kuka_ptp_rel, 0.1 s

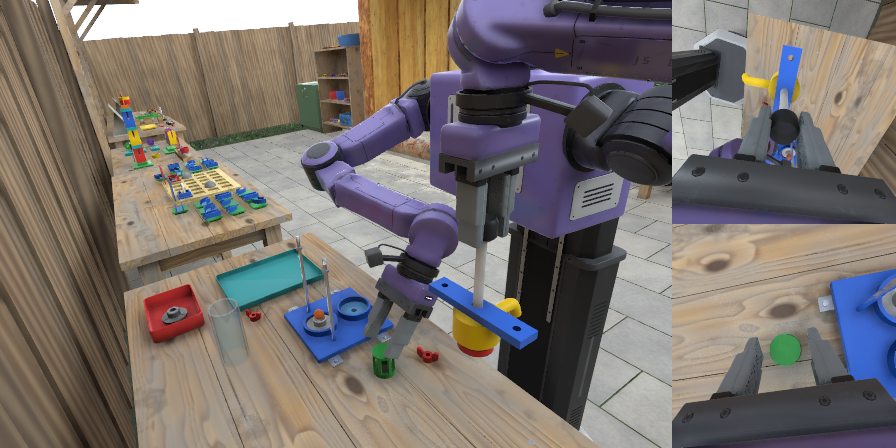R joints 72 8 77 112 -111 -109 -44, 390 81 68, 56 7 -83, 13 -99 0, 52. L joints 141 72 68 135 77 122 118, 329 236 326, 0 0 -100, 99 14 0, 31. Torso joints 714. Base. Camera 616 547 525, -30 -86 -41, -92 37 -10

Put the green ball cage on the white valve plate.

R: PTP_REL {A1 -0.35, A2 -0.05, A3 -0.48, A4 -0.38, A5 -0.75, A6 0.55, A7 -0.06}
L: PTP_REL {A1 0.07, A2 -0.04, A3 0.04, A4 -0.06, A5 0.04, A6 0.09, A7 -0.06}
L: GRIP(0.0)
